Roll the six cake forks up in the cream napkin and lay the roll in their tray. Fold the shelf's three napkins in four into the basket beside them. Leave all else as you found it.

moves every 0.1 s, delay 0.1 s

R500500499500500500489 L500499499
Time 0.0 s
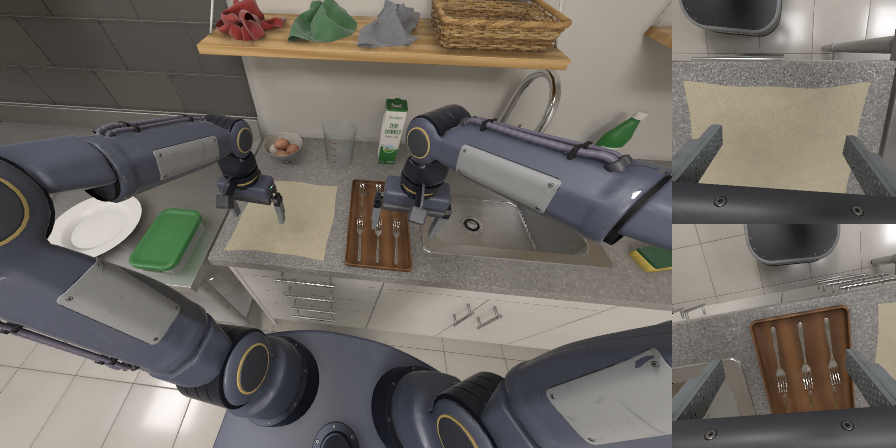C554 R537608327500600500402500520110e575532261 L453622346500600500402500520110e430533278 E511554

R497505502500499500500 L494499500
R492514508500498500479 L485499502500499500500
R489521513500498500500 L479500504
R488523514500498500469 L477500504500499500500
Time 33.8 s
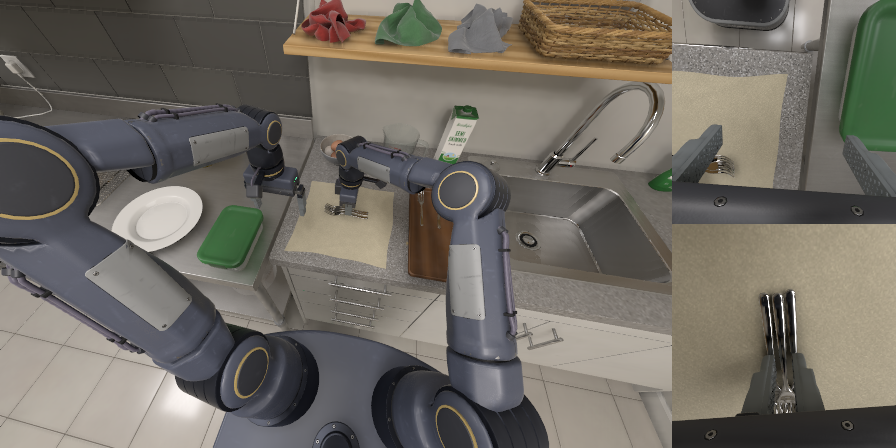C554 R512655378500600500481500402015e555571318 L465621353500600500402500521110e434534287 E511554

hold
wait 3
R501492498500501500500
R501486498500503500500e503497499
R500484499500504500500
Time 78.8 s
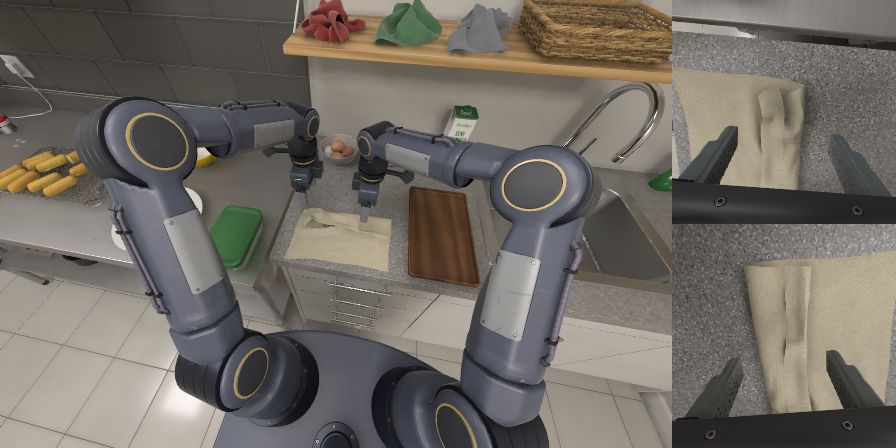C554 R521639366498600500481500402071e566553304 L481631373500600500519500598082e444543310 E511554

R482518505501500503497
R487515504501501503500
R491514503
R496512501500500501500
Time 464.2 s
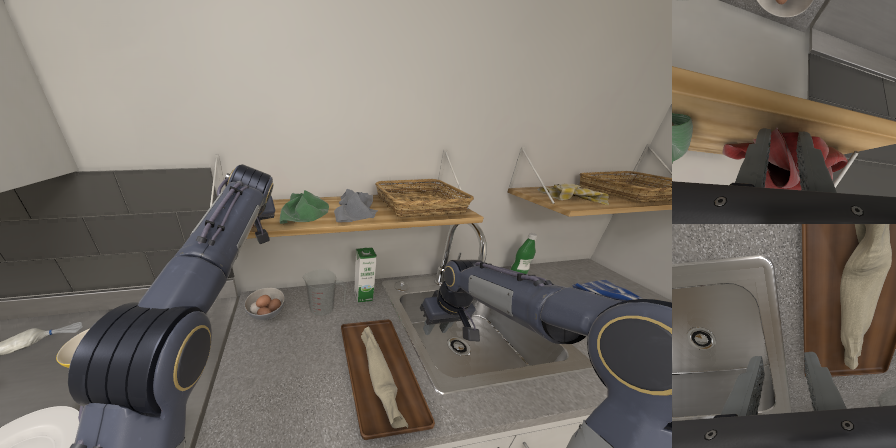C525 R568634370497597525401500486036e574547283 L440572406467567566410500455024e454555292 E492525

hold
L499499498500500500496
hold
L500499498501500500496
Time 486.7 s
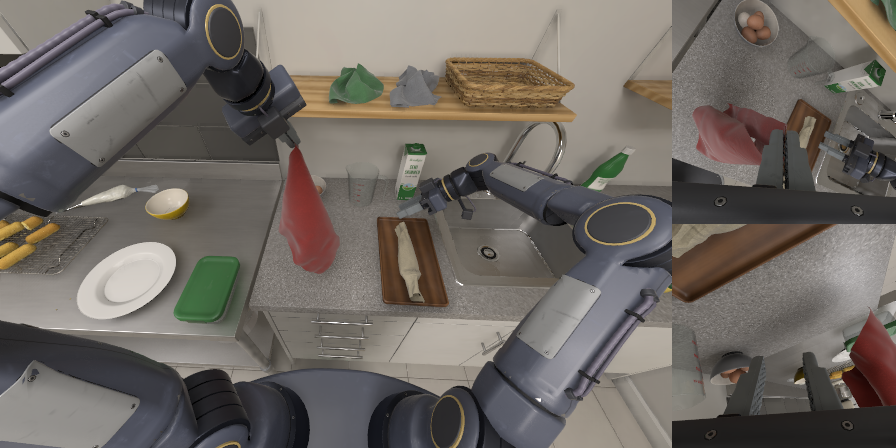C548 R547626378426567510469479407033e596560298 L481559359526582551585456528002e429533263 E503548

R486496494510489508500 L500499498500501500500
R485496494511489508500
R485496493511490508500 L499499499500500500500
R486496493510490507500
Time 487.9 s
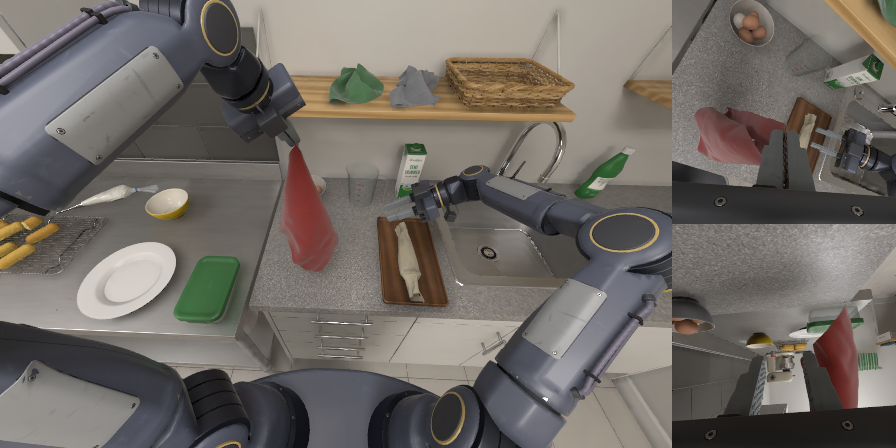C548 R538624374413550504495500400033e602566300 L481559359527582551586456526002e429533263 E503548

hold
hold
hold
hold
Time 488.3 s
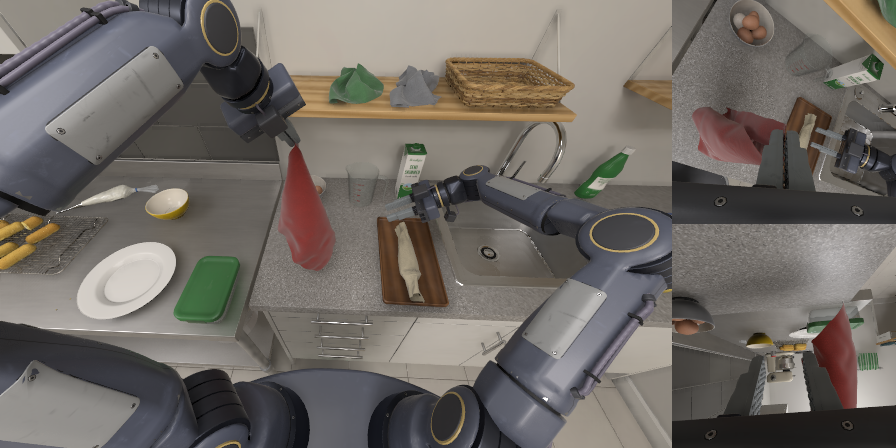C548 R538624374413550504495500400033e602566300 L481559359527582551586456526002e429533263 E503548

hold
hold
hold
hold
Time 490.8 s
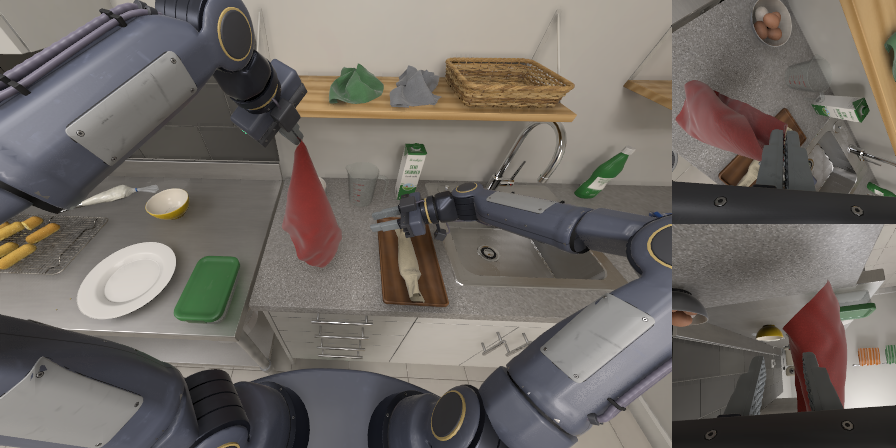C548 R525620361414548518480500402033e601555287 L482559361523581554558444559002e431533264 E503548

R484495484500506501500e496489486 L500499501497485491500
R485495485500506501500 L500499501497485492500
R486495486500506501500 L501500501497485492500
R487495486500506501500 L501500502497485492500
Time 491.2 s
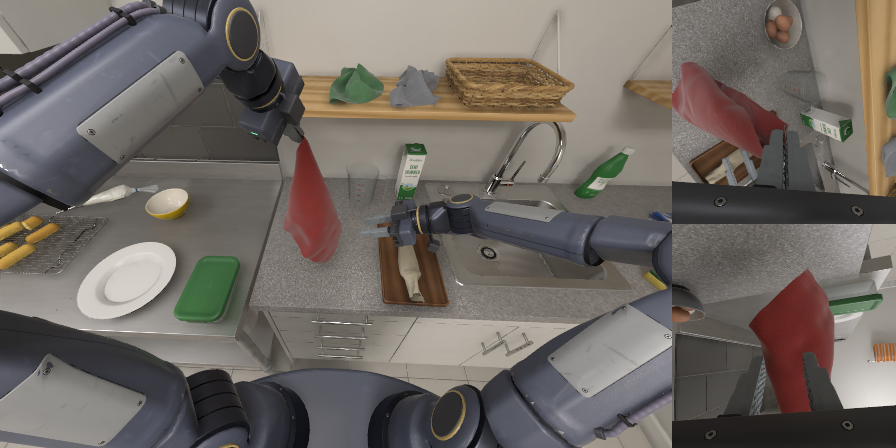C548 R518618355415546525472501404033e599550281 L483558362521581555536441572002e432532265 E503548

R488495487501505501500 L501500502497485492500
R489496487501506501500 L501499501497485492500
R490496489500506501500 L501499501497485492500
R490496490500506501500 L500499501497485492500
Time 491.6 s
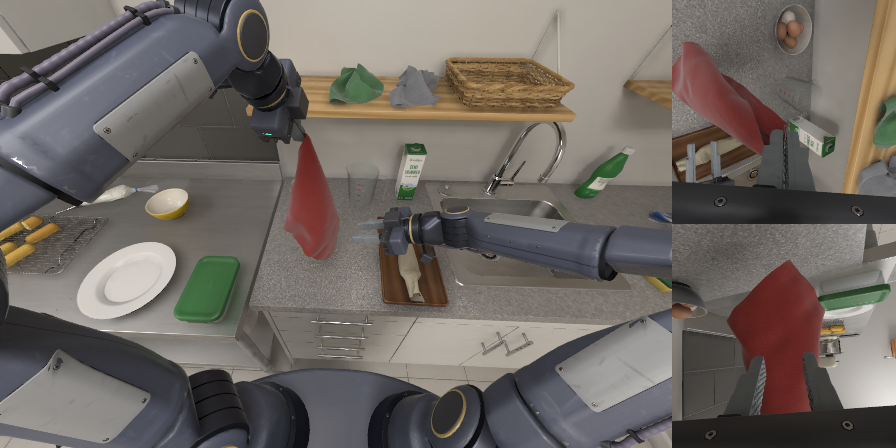C548 R513617350417545533463501407033e598547276 L483559364518581556512442580002e433532266 E503548

R491497491501505501500 L500499502497485492500
R492497492501506501500 L501500502497485492500e509499502
R494497493500506501500 L501500502497485492500
R495497494500506501500 L502499501498485492500
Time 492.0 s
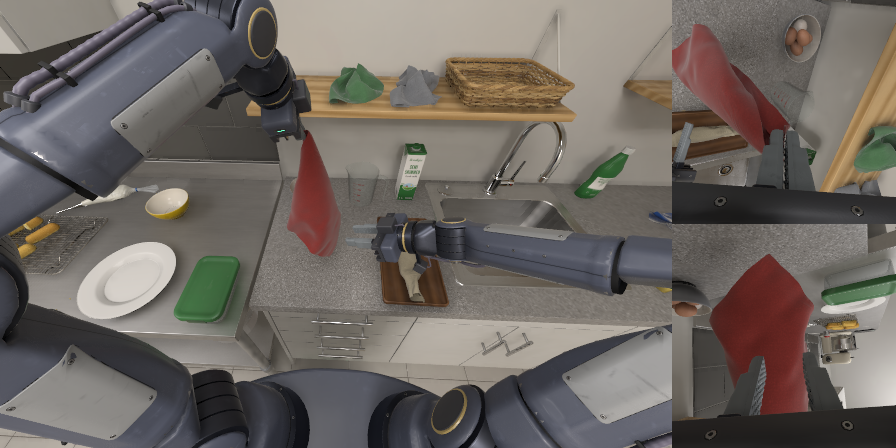C548 R510615347420544540455501411033e598546273 L484559365515582556488446583002e436532267 E503548

R496498495500506501500 L501499502498485491500
R497499497501505501500 L501499502499485491500
R498499498501505501500 L501499502499485492500
L502499502499486492500
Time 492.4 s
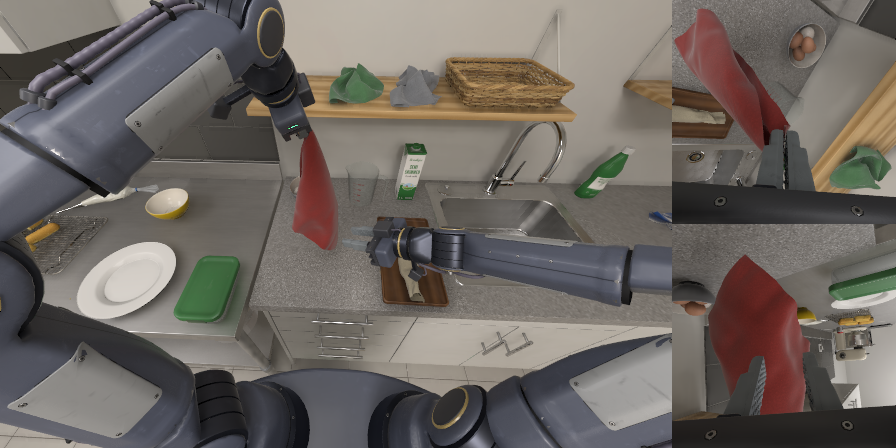C548 R509615346423542547448500415033e600547271 L485558366513581557462451579002e438531268 E503548

L502499503499486491500
L501500503499485491500
L501500503499485492500
L501499502499485492500
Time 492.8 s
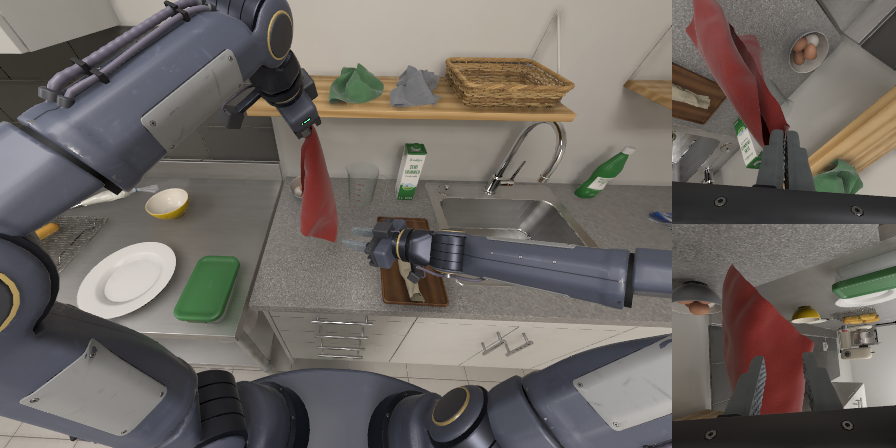C548 R509615345423542549446500416033e602549272 L485559368511581558441459569002e440531269 E503548

L501498502499486491500
L501499502499486491500
L501500502498485491500
L501500502498485492500
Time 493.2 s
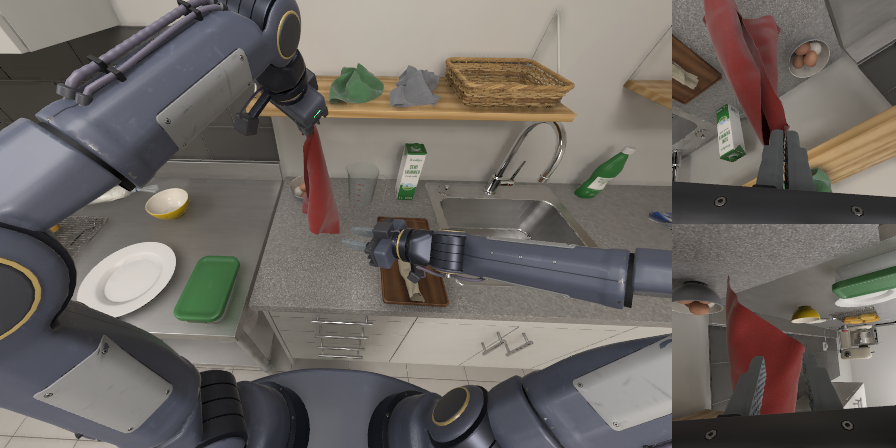C548 R509615346423542549446500416033e602549272 L486559369509581558423468555002e442531270 E503548

L501499502499485492500
L501499501499486492500
L501499501499486491500
L500499500499485491500
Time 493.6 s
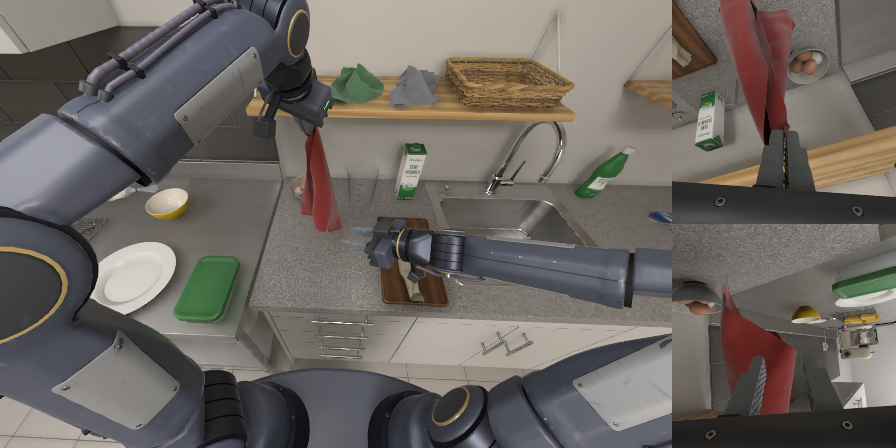C548 R509615346423542549446500416033e602549272 L487559371506581558409480537002e445531271 E503548

L500499500499485492500
L500500500499485492500
L499500500499486492500
L499500499499491495500
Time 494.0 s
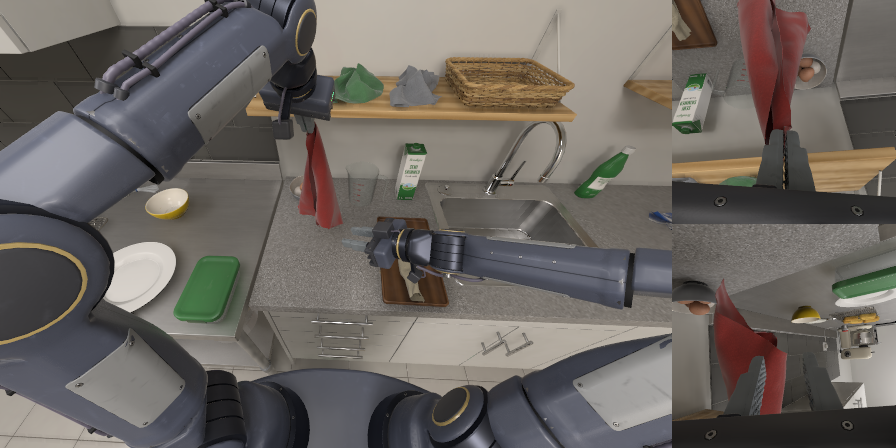C548 R509615346423542549446500416033e602549272 L487559371503582558402492517002e448531271 E503548

L499499498
hold
hold
hold
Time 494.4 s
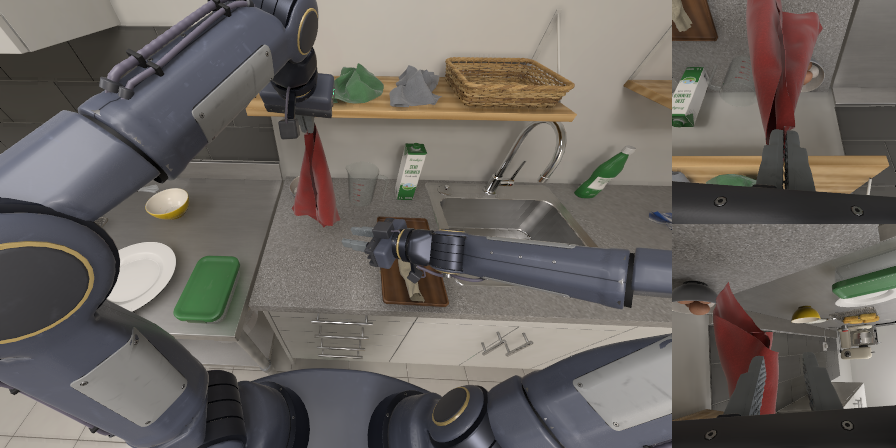C548 R509615345423542549446500416033e602549272 L487559371502582557401495512002e448531272 E503548

hold
hold
hold
hold
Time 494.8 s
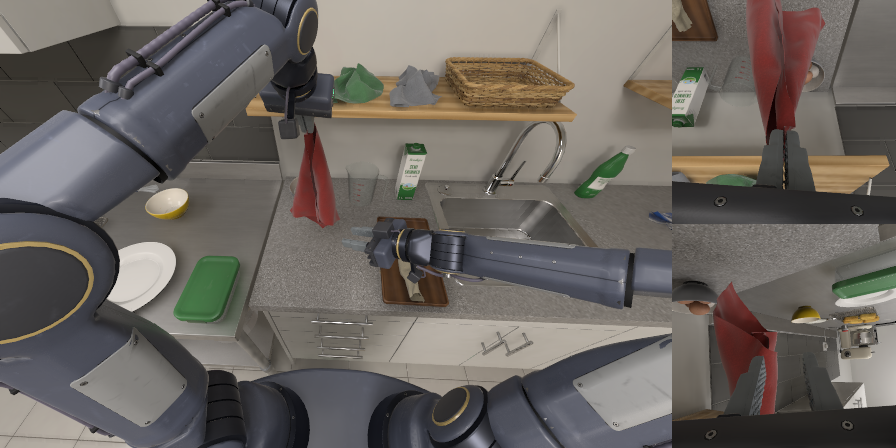C548 R509615345423542549446500416033e602549272 L487559371502582557401495512002e448531272 E503548

hold
hold
hold
hold
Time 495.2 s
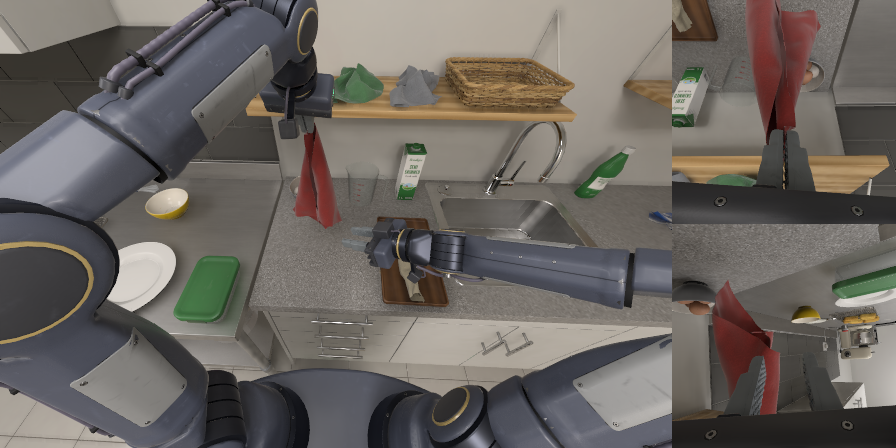C548 R509615345423542549446500416033e602549272 L487559371502582557401495512002e448531272 E503548

hold
hold
hold
hold
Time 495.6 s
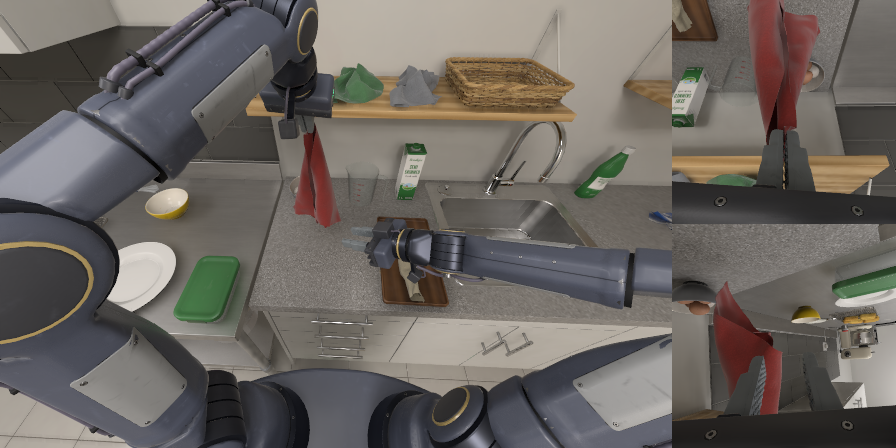C548 R509615345423542549446500416033e602549272 L487559371502582557401495512002e448531272 E503548

hold
hold
hold
hold
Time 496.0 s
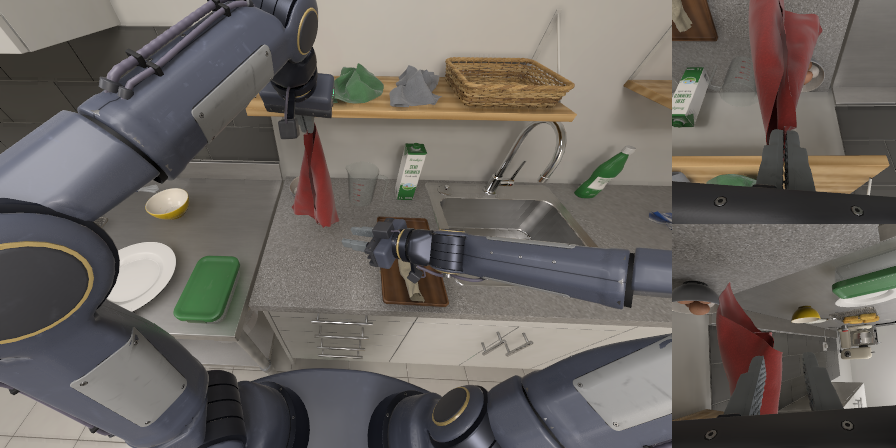C548 R509615345423542549446500416033e602549272 L487559371502582557401495512002e448531272 E503548

hold
hold
hold
hold
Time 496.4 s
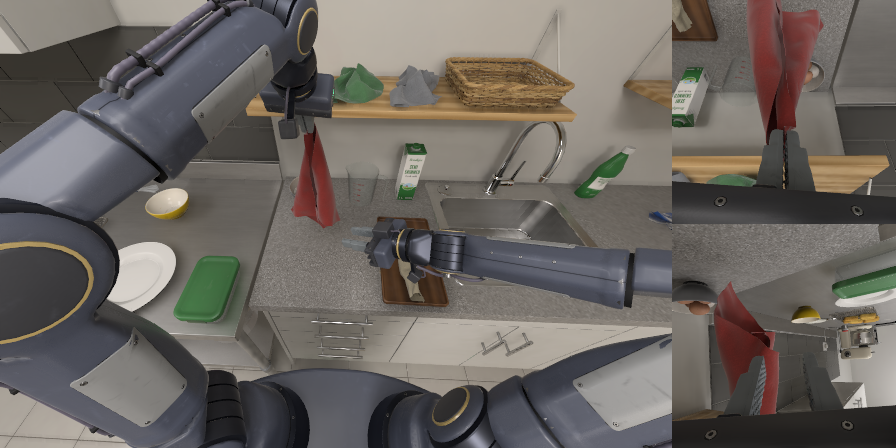C548 R509615345423542549446500416033e602549272 L487559371502582557401495512002e448531272 E503548

hold
hold
hold
R503500507500497501500 L498499499500494496500
R507501515501493502500 L496499499499488492500
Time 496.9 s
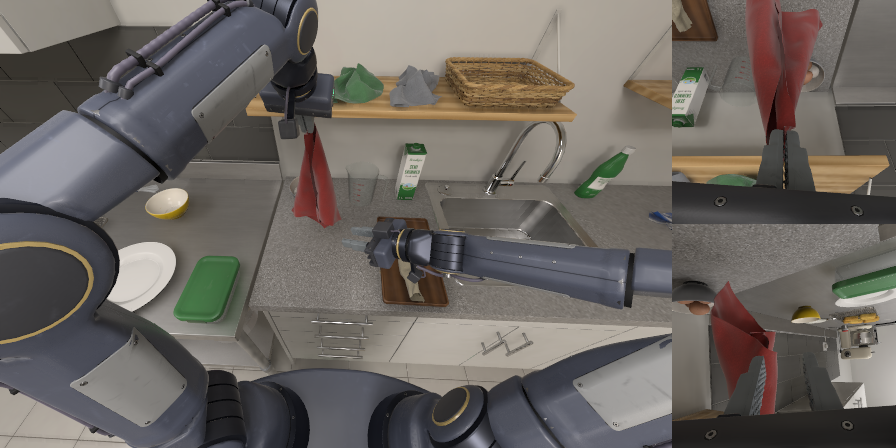C548 R509615345423542549446500416033e602549272 L487559371502582557401495512002e448531272 E503548

R508502517501492502500 L495499499499486490500
R507502517501492502497 L495500499499486490500
R506502516501491502500 L496499499499486491500
R505502515501491502500 L496499499499486491500
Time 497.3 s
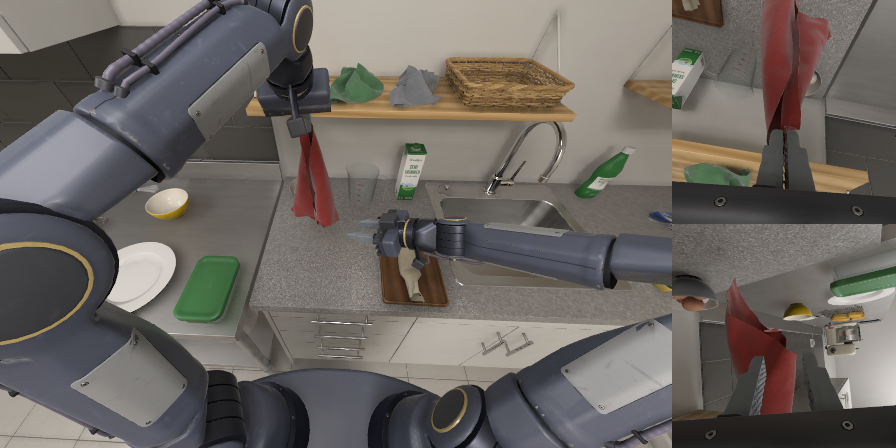C548 R512616353417539541456500410033e601550277 L485559371502582556401508493002e448531271 E503548

R505502514501492502500 L496499499499486491500
R504502514501492502500 L496499499499486490500e504499498
R502502513501492502500 L496499499499486490500
R502502512501492502500 L497499499499486491500
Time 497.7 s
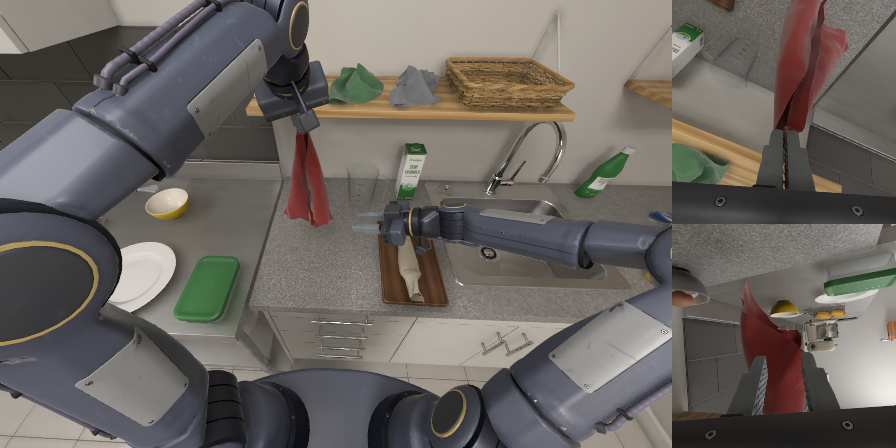C548 R514617359412536530468500405030e602555285 L484559371502583555406521473002e449531271 E503548

R500502511501493502500 L497500498499486491500
R499502512501494503500 L497500498499486491500
R498502512501494504500 L497499499499486491500
R497502512501494504500 L498499499499486491500
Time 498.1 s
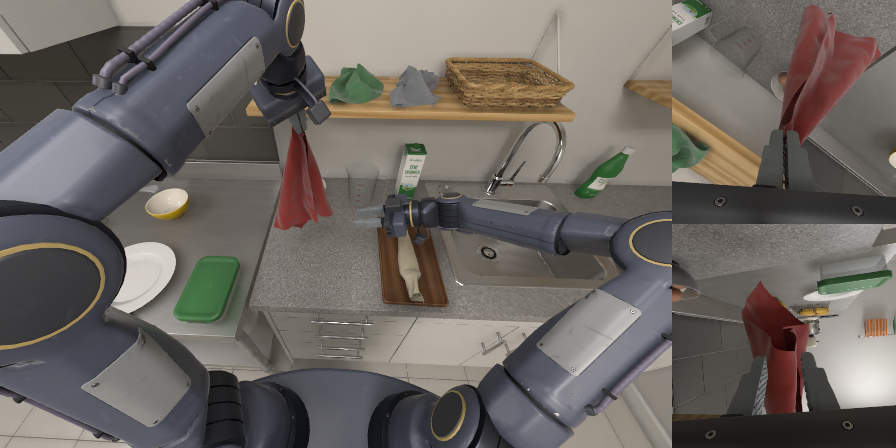C548 R514618365408532521478500402030e603561293 L483559371502584555418532454002e450531270 E503548

R496502511501495504500 L498500498499486491500
R496502510501495504497 L498500498499486491500
R496502509501494503500 L498499498499486491500
R496501508500494503500 L498499499499485490500
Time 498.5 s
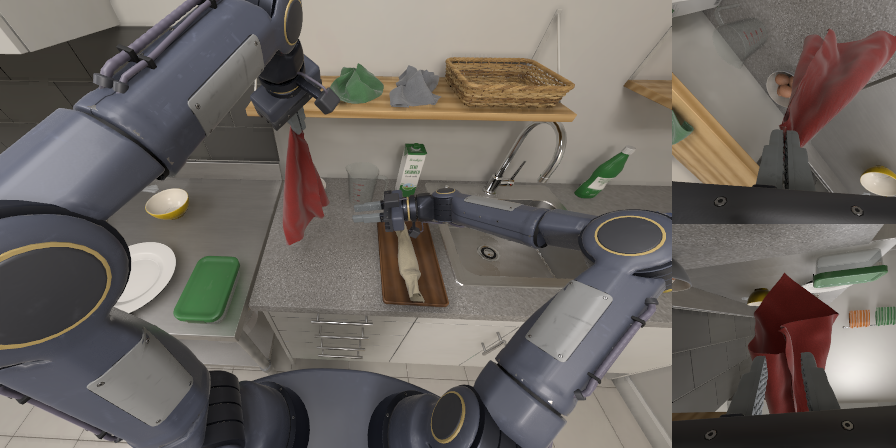C548 R513619370404527513486500401030e603568301 L482559371502584554434541437002e451531270 E503548

R497501505500495504500 L498499499499486490500
R498500502501495504500 L499499498499487491500
L500499498500492495500
hold
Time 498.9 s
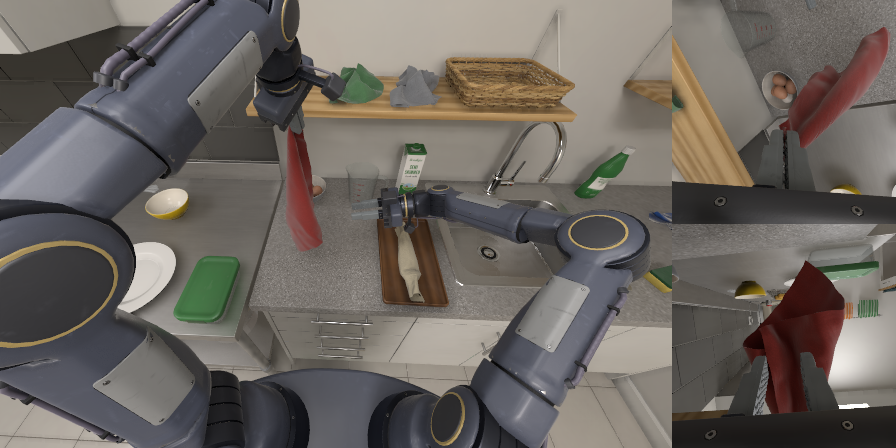C548 R512620373402521505495500400027e602574306 L482559371503585553455548425002e452531270 E503548

hold
L498499499500500500500
hold
hold
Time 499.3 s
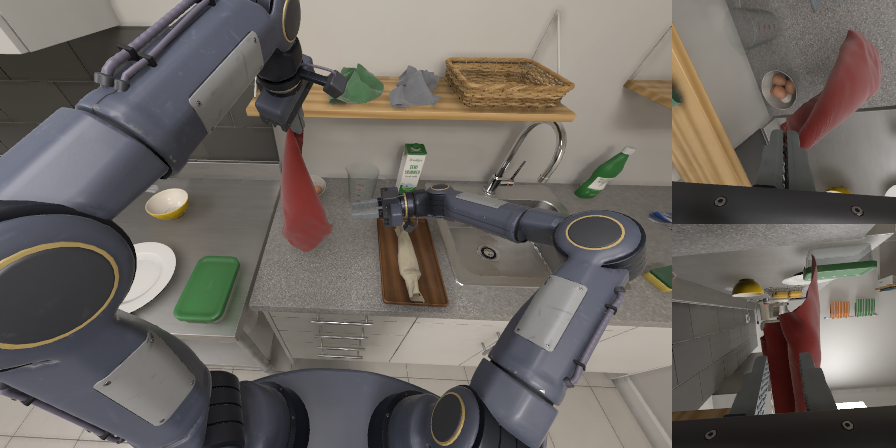C548 R512620373402521505495500400027e602574307 L482559371503585553457549424002e452531270 E503548

hold
hold
hold
hold
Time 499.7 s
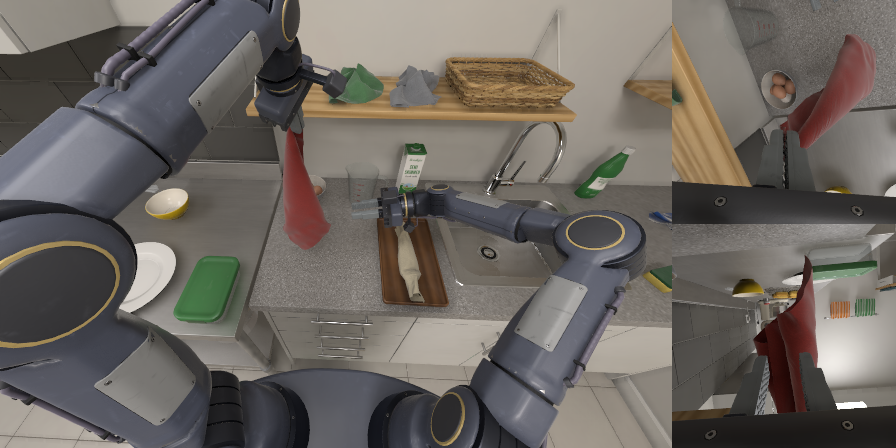C548 R512620373402521505495500400027e602574307 L482559371503585553457549424002e452531270 E503548

hold
hold
hold
hold
